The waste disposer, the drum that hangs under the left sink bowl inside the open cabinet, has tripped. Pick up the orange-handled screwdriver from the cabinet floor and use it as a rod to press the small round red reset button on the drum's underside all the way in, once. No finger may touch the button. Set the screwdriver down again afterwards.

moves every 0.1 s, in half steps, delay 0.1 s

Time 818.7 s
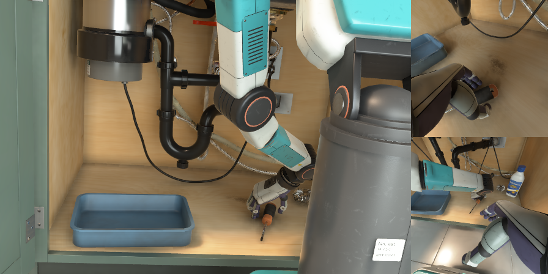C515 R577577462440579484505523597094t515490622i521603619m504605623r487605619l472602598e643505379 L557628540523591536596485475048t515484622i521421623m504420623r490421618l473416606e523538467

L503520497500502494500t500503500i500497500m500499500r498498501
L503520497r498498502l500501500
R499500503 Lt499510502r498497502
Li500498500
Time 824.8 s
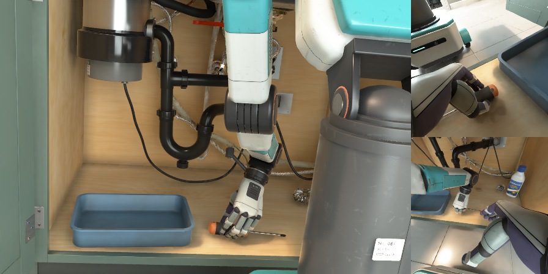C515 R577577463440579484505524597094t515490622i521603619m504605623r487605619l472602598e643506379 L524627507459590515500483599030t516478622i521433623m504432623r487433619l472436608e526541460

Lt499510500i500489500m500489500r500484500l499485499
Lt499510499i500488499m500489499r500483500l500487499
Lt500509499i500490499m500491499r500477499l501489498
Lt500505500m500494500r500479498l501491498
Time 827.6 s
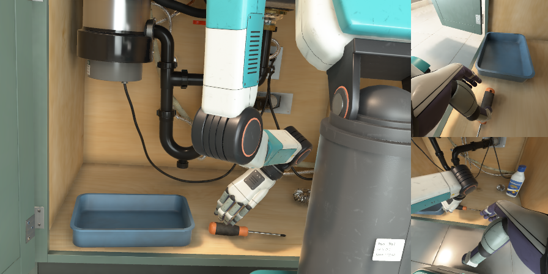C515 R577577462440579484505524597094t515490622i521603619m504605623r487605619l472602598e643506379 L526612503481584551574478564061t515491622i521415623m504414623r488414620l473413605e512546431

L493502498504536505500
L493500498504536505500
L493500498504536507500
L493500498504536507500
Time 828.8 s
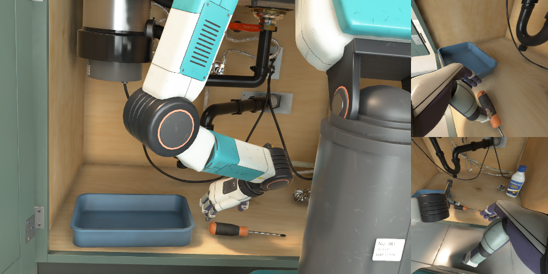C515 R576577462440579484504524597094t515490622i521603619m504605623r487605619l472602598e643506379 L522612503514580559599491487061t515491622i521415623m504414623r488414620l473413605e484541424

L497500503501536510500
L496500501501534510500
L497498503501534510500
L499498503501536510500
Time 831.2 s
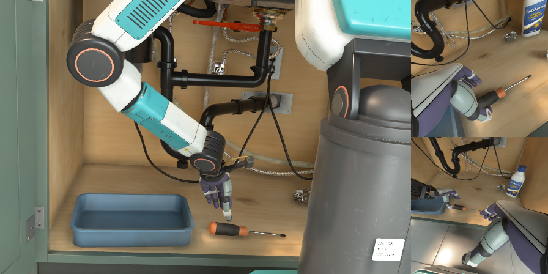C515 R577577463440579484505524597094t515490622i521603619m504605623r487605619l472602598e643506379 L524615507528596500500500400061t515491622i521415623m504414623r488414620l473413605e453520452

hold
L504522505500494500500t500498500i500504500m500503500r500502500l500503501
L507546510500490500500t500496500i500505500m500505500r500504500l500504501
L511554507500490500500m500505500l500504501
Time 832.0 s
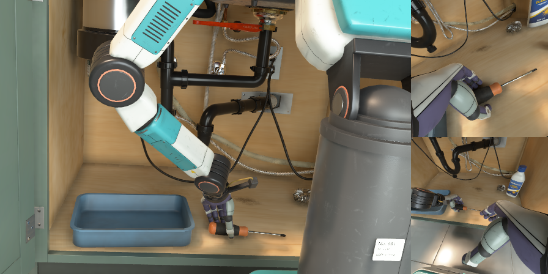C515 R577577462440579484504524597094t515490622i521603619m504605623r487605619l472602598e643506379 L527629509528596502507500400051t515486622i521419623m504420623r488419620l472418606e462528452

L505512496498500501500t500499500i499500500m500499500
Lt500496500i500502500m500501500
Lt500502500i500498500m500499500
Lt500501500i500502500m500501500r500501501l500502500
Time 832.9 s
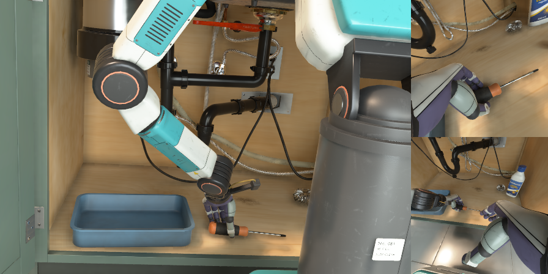C515 R577577463440579484505524597094t515490622i521603619m504605623r487605619l472602598e643506379 L527629510527596503507501400034t515479622i521430623m504429623r488427620l472426607e464529452

Lt500501500i500501500m500499500r500506500l500506500
Lt501486495i500509498m500503498r500503499l500504500
Lt502472488i500516496m500508497r500504499
Lt504463483i499520494m500510497r500506498
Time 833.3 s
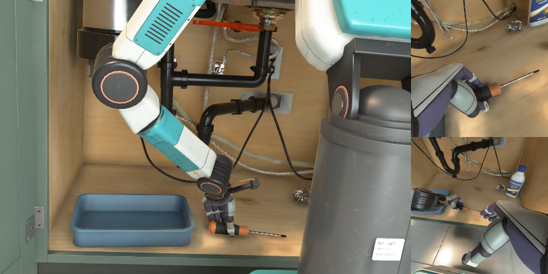C515 R577577463440579484505524597094t515490622i521603619m504605623r487605619l472602598e643506379 L527629510527596503507501400028t516476622i521433623m504431622r488432620l472433608e463529452

Li499521494r500505499l501502500
L499500498t503464483i499524493m501512496l501506499
L499498498t502466484i500523493
L497482499t501470487i500521494m501510497l500503500
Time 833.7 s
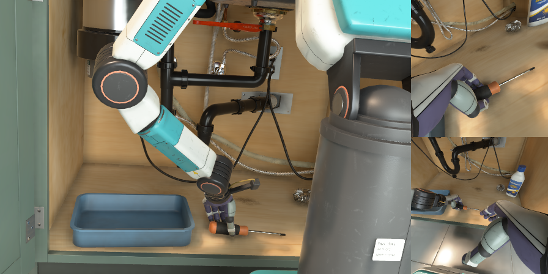C515 R577577462440579484505524597094t515490622i521603619m504605623r487605619l472602598e643506379 L528629509527596502507501400025t517473621i520433623m504433622r488433619l472436608e463529452

L496462501499498498500t500473489i500517495m500508498r500502500l500499500
L489442506504494492500t499476491i499515496m500506498
L478430505508490485500t498479493i499513497m500505499r500501500
L468424504512486477500t497482494i499512497
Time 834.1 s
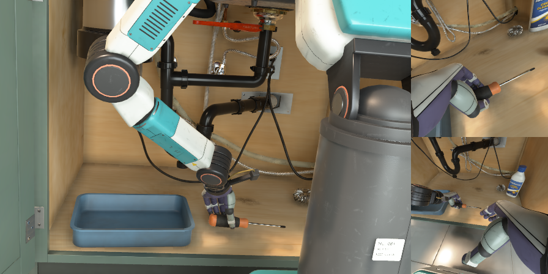C515 R577577463440579484504524597094t515490622i521603619m504605623r487605619l472602598e643506379 L526622510529596504509501400025t517474622i521434623m504433622r487434619l473436608e459525451

L460424506513482475500t498484495i500511498m500504499l500499500
L456432508514480472500t498485495i500510498
L453440504516478472500i500509498
L450452501516478472500t499483495
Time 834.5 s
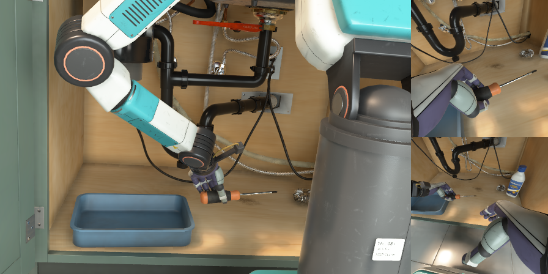C515 R577577462440579484504524597094t515490622i521603619m504605623r487605619l472602598e643506379 L518606511544588517523507403026t515475622i521434623m504433623r487433620l473435608e448518441

L450458501516480472500t500481494i499510498
L449466499514480470500t500478493i499511497m501505498
L447474498514478470500t501477492i500512497
L444480497516478472500i500512497r501503499l499500500e494490468
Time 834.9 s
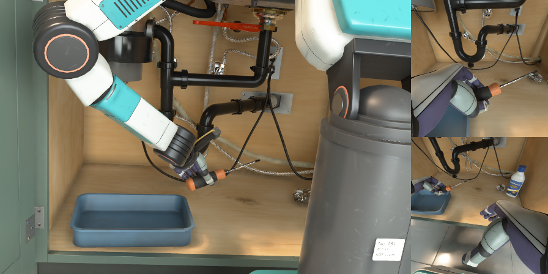C515 R577577462440579484505524597094t515490622i521603619m504605623r487605619l472602598e643506379 L508596512557574534539511409026t515475622i521434623m504433623r487433620l473435608e444513430

L442484495516478472500m500506498
L442486495516478472500t501476491i499513497
L443488493514478472500r500502500
L446490494514480470500l501501500
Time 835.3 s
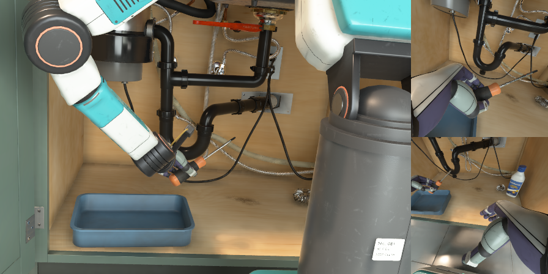C515 R577577463440579484505524597094t515490622i521603619m504605623r487605619l472602598e643506379 L496592512564557552556512418026t515475622i521434623m504433622r488433619l472435608e443511424

L444492497516480470500
L444494497516478472500t500478492r500503499
L444496497514478472500
L444498503514478472500t500479493i500512497l500501500
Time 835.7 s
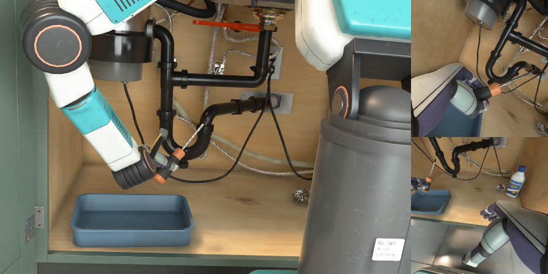C515 R577577462440579484505524597094t515490622i521603619m504605623r487605619l472602598e643506379 L483589511565536567570507429025t515475621i521434623m504433623r488433620l472435608e443512423

L440500511514478472500t500480493
L437502518514478472500m501505498r500502500l499500500
L433504528514478472500t500480494e520526523
L427508542514478472500e524530534
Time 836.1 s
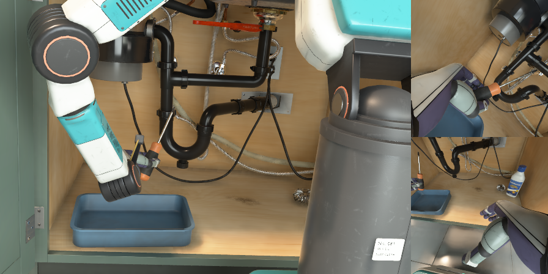C515 R577577462440579484505524597094t515490622i521603619m504605623r487605619l472602598e643506379 L470589514559515579581498441026t515475622i521435623m504433622r487433619l472435608e446515423

L425510553514480472500t501478492m500506498r501503499l500501500
L425512555514480472500
L429510554513480475500
L445508545508484481500t501476491i499513497
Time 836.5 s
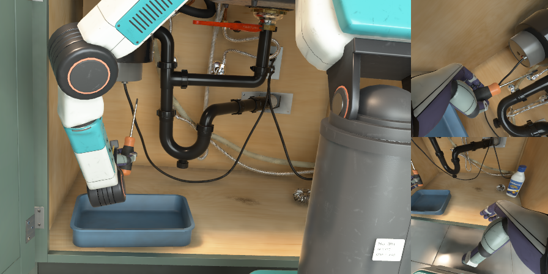C515 R577577463440579484505524597094t515490622i521603619m504605623r487605619l472602598e643506379 L454590524547495588587487453026t515475622i521435623m504433622r488433620l472435608e453523432

L462504533505488488500t501475491
L482502516503494495500
Lt501476491
Lt501478492
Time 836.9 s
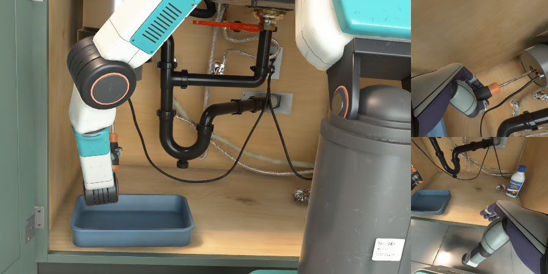C515 R577577463440579484505524597094t515490622i521603619m504605623r487605619l472602598e643506379 L445591532539486591589480459025t515474622i520434623m504433622r488433619l472435608e458527439

hold
L500498500t501479493i500512497r500502500
hold
L499498511t500480493
L499498530t500479493r500503499
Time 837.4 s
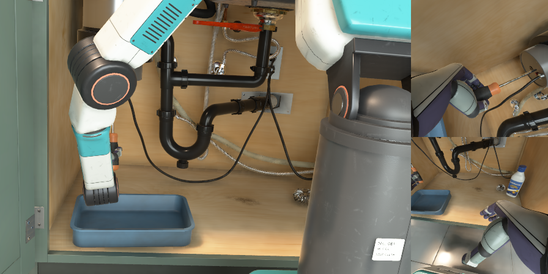C515 R577577462440579484505524597094t515490622i521603619m504605623r487605619l472602598e643506379 L444591532538486591589480459026t515475622i521434623m504433622r488433620l472435608e458527439

L499498549l501501500
L500498561
L500494561t501478492
L507492554
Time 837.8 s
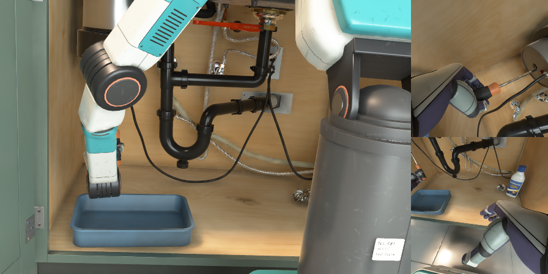C515 R577577463440579484505524597094t515490622i521603619m504605623r487605619l472602598e643506379 L444591543539486591589480459026t515475622i521434623m504433622r488433619l472435608e461529446

L508490544
L509492535
L508494525
L504496513
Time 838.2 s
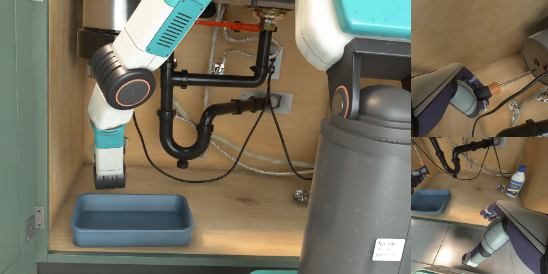C515 R577577462440579484504524597094t515490622i521603619m504605623r487605619l472602598e643506379 L446589552539486591589480459026t516475622i521434623m504433622r488433619l472435608e464529453

L501498504
Li500513497r500502500l499501500
hold
hold
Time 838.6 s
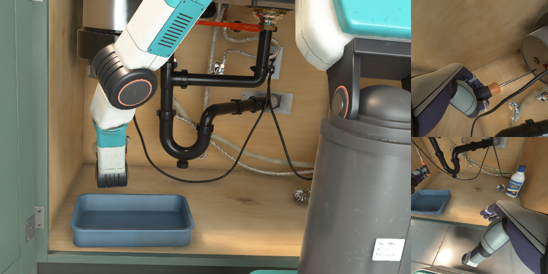C515 R577577463440579484505524597094t515490622i521603619m504605623r487605619l472602598e643506379 L446589553539486591589480459025t516475622i521434623m504433622r488433620l472436608e465529454

L497498497
L496498495r500503499l501502500
hold
L499498498
hold
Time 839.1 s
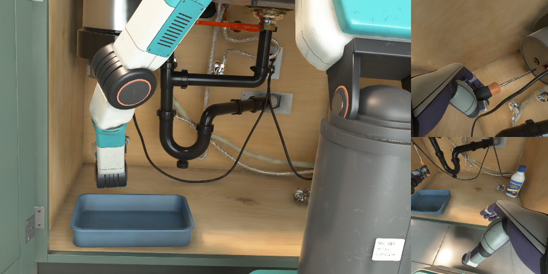C515 R577577463440579484505524597094t515490622i521603619m504605623r487605619l472602598e643506379 L446589552538486591589480459025t516475622i521434623m504433622r487434620l472436608e465529454

hold
L503490503t499478493l500500499
L507480508
L505476509
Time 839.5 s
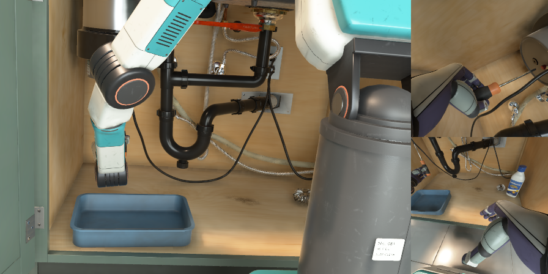C515 R577577462440579484505524597094t515490622i521603619m504605623r487605619l472602598e643506379 L446588553538486591589480459026t516475622i521434623m504433622r487434619l472436608e464529453

L502478506t500479493i499512497m500505499r501502500l500499500e477486493
L499478504e479486494
L499480504500502500500
hold
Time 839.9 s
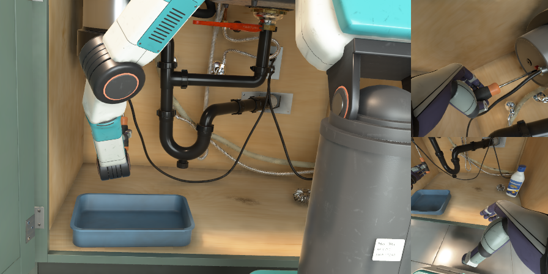C515 R577577462440579484505524597094t515490622i521603619m504605623r487605619l472602598e643506379 L447584554539486591589480459026t514475622i520435623m504433623r488433620l472435607e460526451

Lt502480493i500511497r500504499l501500500
hold
L499492503
L498496501t503478493i500512497m501506498
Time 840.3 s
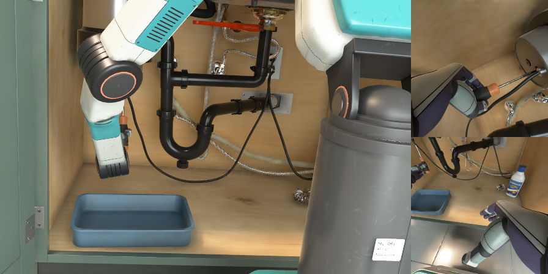C515 R577577463440579484505524597094t515490622i521603619m504605623r487605619l472602598e643506379 L447583554539487591589480459026t513475621i520435623m503433623r488433620l472434607e459526450

L500514494t504477492
L504536480t504476492i500513497m501507498
L503540451
L501528424498498501500
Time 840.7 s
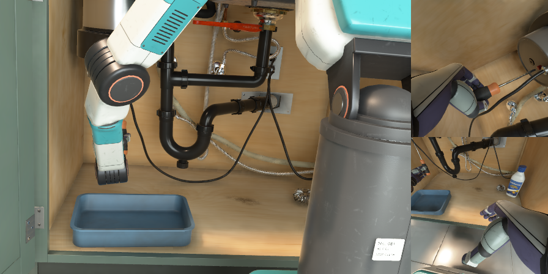C515 R577577463440579484505524597094t515490622i521603619m504605623r487605619l472602598e643506379 L447588551539486591589480458025t515474622i520434623m504433623r488433620l473435607e462528452

L509510409491498505500t502477492m500506498l500499500
L527498407483500507500t502478493i500513497
L546490420475500512500e445458413
L562486436469500514500t502480493i500512497r500503499
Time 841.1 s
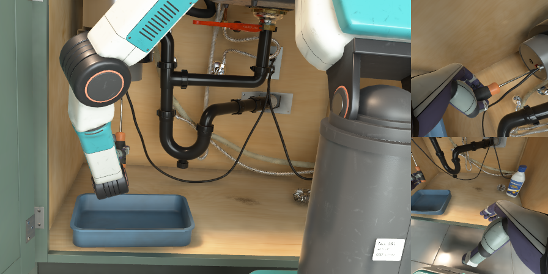C515 R577577462440579484504524597094t515490622i521603619m504605623r487605619l472602598e643506379 L450590532538496592590480462025t515474622i521434623m504433623r488434620l473434607e456525436

L570486448469500514500
L575488457469500516500t501481494m500505498
L574492464468502517500r500502500
L574496468468502517500t501480493r500501500e493488483
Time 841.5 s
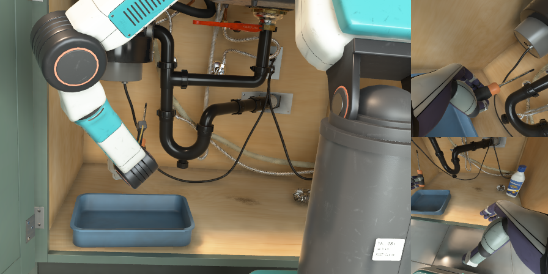C515 R577577463440579484505524597094t515490622i521603619m504605623r487605619l472602598e643506379 L465589521537523590593481467025t515475622i521434623m504434623r488434619l473434607e448518422

L577502471469500516500e501500496
L578508475468500517500t501479492r500503499
L582512480468500517500
L584516486467500515500t501478492i500513497m501506498
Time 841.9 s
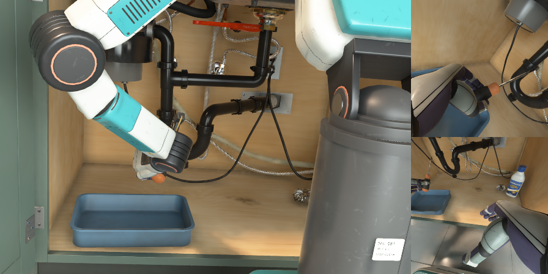C515 R577577462440579484505524597094t515490622i521603619m504605623r487605619l472602598e643506379 L482591515532549581595485472025t515474622i521434623m504433622r487434620l473434607e448517420

L585520490467500515500t501477492
L585520492468500517500i500514497r501502500
L585526492468500517500e558550530
L582530493468500517500i499513497
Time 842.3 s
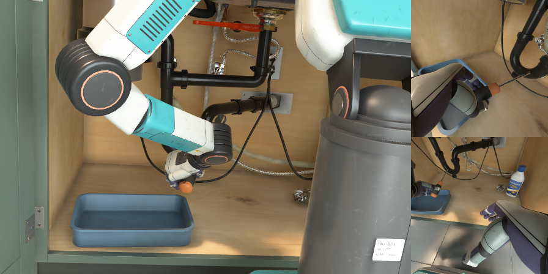C515 R577577462440579484505524597094t515490622i521603619m504605623r487605619l472602598e643506379 L500596512525571566596489475025t515474622i521434623m504433623r488433620l473434607e458526423

L580538493467500515500t501479493r500503499
L580546493467500515500
L578554494468500517500t501480493i500512497
L572562496469500516500t501481494m500505498r500502500e606542523
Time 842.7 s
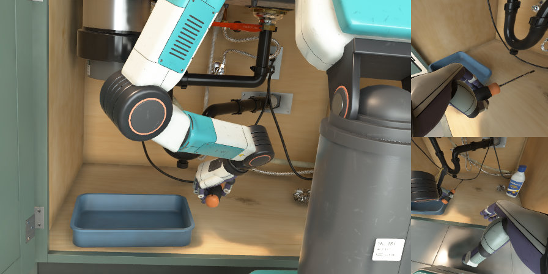C515 R577577463440579484504524597094t515490622i521603619m504605623r487605619l472602598e643506379 L518606510515587547597495477025t515475622i520434623m504433622r488434620l473434607e474537430

L562564497475500512500i500511497e611534506
L551564494478500509500t501480493e597524507
L534554495485500507500e566512517
L518546498491500505500t502477492i499513497m500506498r500504499e540506521
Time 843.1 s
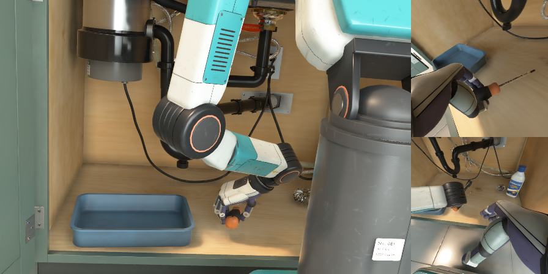C515 R577577462440579484505524597094t515490622i521603619m504605623r487605619l472602598e643506379 L530621508507595529598500478026t515475622i521434623m504433622r488434620l473434607e497545434

L508536499t502475491i499514497m500507498
L502530499t502474491i500515497
L498516501t502475491i500515496
Lt502477492i500514496
